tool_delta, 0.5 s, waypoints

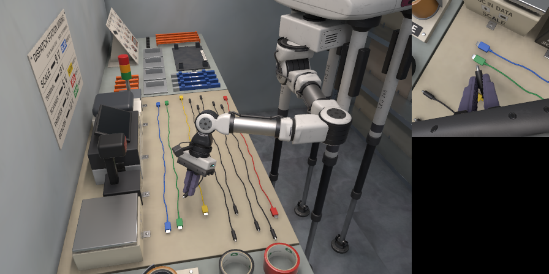R -69 723 747, -27 90 -34, -78 0 63, 10. Base. Camera 1649, -1 57 82, 100 2 0

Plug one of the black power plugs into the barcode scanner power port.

R532547544469501563490
